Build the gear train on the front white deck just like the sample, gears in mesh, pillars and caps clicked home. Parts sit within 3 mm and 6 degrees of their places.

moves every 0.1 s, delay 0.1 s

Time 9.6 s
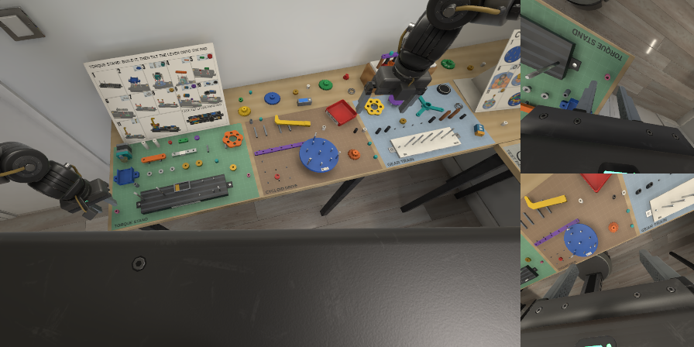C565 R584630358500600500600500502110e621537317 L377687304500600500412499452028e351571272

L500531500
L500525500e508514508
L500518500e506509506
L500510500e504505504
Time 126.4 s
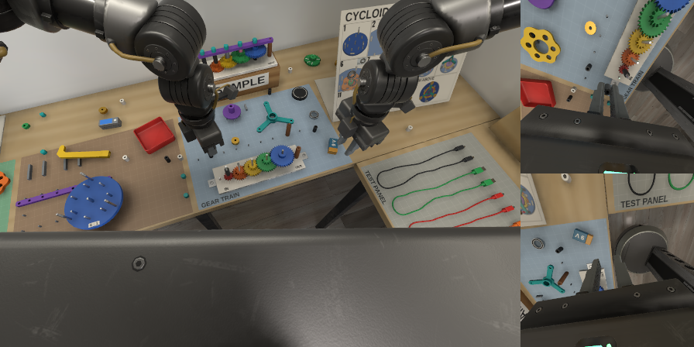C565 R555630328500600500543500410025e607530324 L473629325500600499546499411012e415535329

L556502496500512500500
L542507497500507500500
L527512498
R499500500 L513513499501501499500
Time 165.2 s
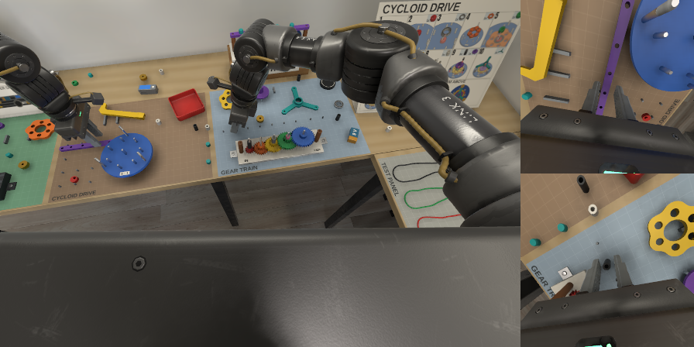C565 R479654361474597502508500600025e548568331 L377652347500600500518500402026e363548297

hold
R500500499500500500476
hold
hold
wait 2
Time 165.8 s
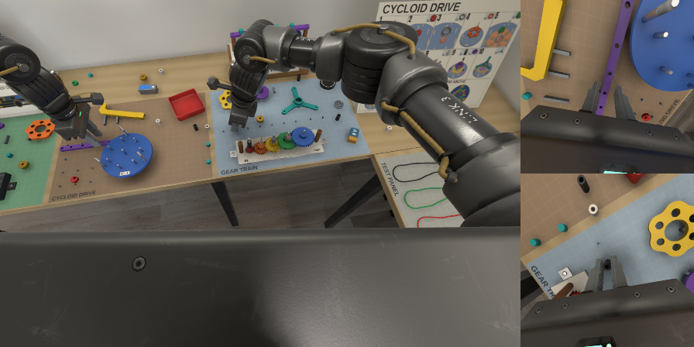C565 R479654361474597502508500600012e548568331 L377652347500600500518500402026e363548297

hold
R501499500
R501496500
R500493500
R500491500
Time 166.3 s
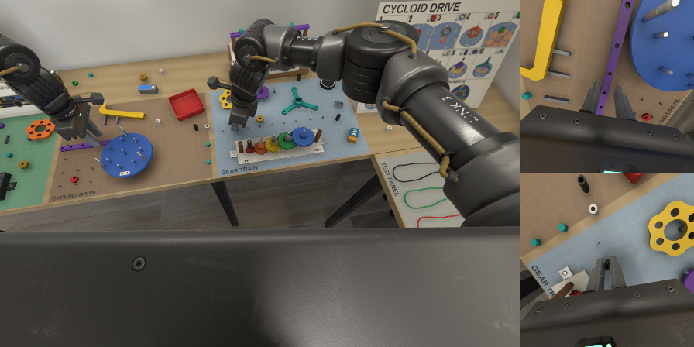C565 R480653361474596502508500600012e548567331 L377652347500600500518500402026e363548297

R500485500
R500475500
R502462498
R507453494
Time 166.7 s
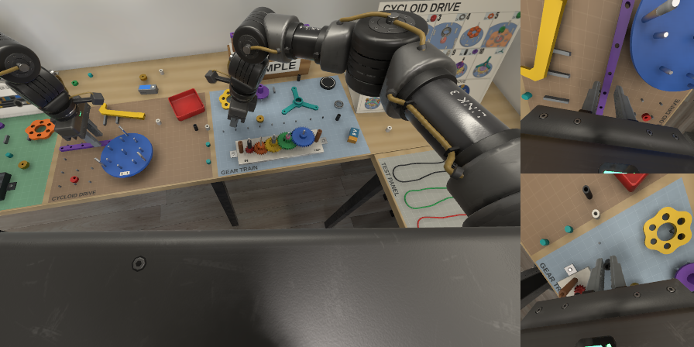C565 R479647361474596502508500600012e549565332 L377652347500600500518500402026e363548297

R516452486500496500500
R527459475500490499500e538470506
R536474467499485499500e544476504
R540487464499484499500e546480501
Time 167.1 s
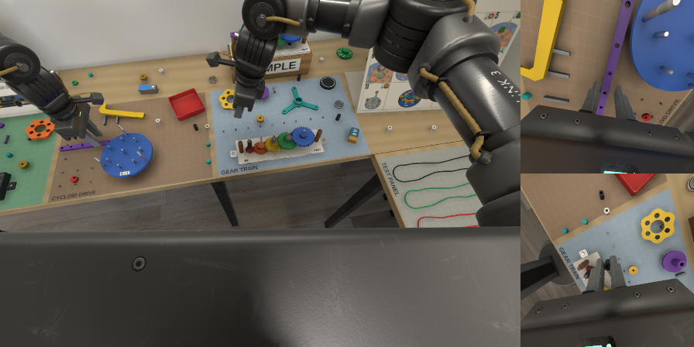C565 R488629353474597501498499600012e563552335 L377652347500600500518500402026e363548297

R536499467499487500500e539486501
R528509474499490500500
R519513482499493500500
R510514490
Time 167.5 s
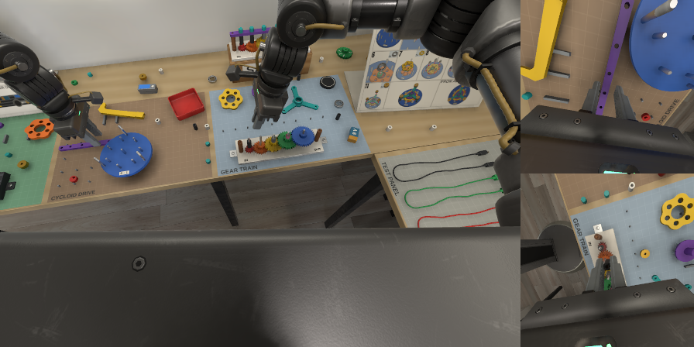C565 R498629344474597497485499599012e573548335 L376651347500600500518500402026e362548297

R503510496
R501507499
hold
R500501500
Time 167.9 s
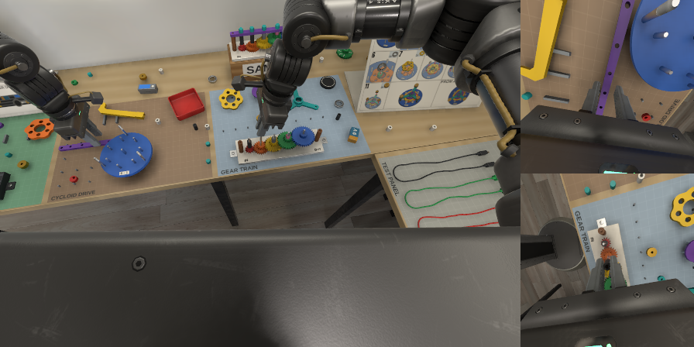C565 R500633342475597496483500599012e576551334 L377651347500600500518500402026e363548297

hold
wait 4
R500502499
R500503498
R500505498
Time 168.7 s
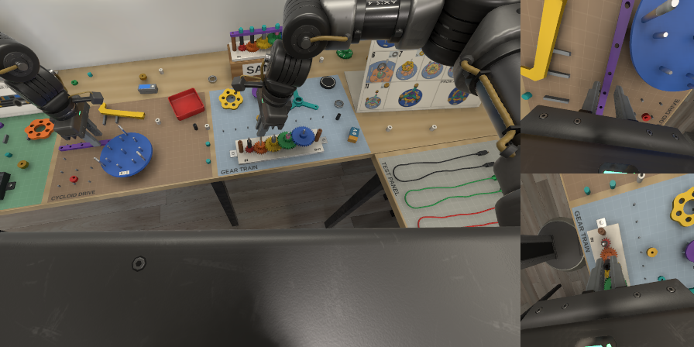C565 R500634342475597496483500599012e576552334 L377651347500600500518500402026e363548297

R500504499
R500504500
R500504500
R500507500
